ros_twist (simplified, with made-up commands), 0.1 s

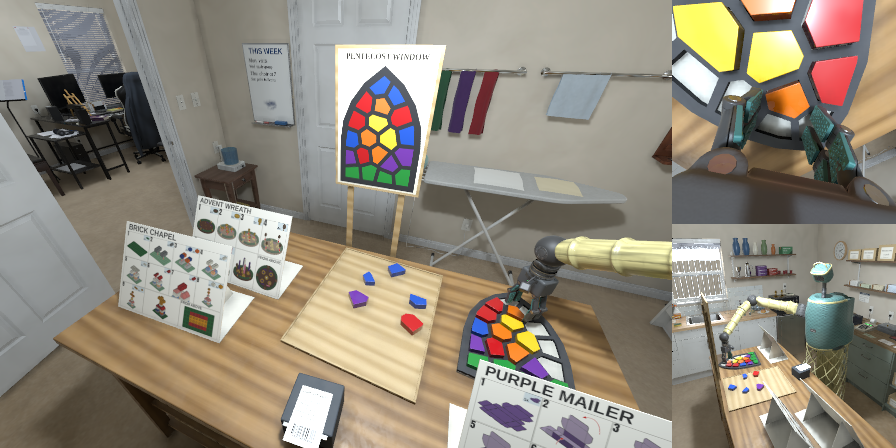R 735 -608 910, 0 0 -100, 97 25 0, 64. Base. Head 0 33. Camera 139 -2 1627, 83 0 -55, 0 -100 0

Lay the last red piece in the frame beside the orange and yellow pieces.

twist: {linear: {x: -0.012, y: 0.114, z: 0.086}, angular: {x: 0.01, y: 0.00, z: -0.30}}
gripper: {position: 0.059}
cmd_vel: {linear: {x: 0.000, y: 0.000}, angular: {z: 0.00}}
head: {pan: 0.00, tilt: 0.00}
